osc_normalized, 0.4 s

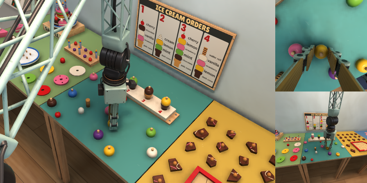R 601 212 28, 0 0 -100, -64 -77 0, 42. Camera 62 -288 883, 60 43 -67, 64 -76 9

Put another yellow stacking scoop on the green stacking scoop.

[0.136, 0.052, 0.264, 0.000, 0.000, 0.000, 0.64]
